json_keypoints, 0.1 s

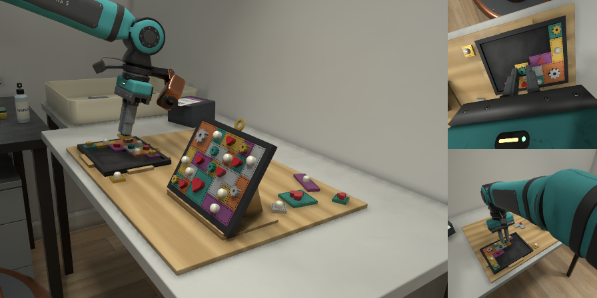R 480 -132 81, -24 5 -97, 21 98 0, 16. Camera -31 -959 354, 68 66 -32, 70 -71 3
{"arm": {"points": [508.4, -137.7, 197.6, 476.5, -149.0, 81.2, 483.9, -114.1, 81.2]}}

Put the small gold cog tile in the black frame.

{"arm": {"points": [503.2, -132.8, 179.5, 472.8, -136.0, 63.0, 476.9, -116.4, 63.2]}}
